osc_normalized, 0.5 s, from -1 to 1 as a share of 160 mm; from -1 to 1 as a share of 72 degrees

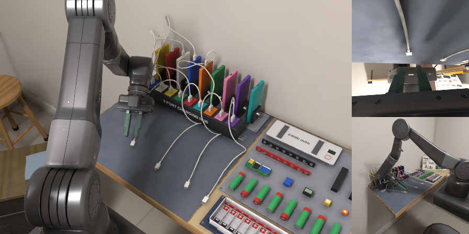R 415 177 47, -73 -38 -57, 47 -88 0, 23. Base. Camera -119 -424 836, 58 46 -67, 60 -80 -2

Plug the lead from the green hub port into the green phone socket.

[0.012, 0.006, -0.169, -0.001, 0.001, -0.014, 0.58, 0.000, 0.000, 0.000]
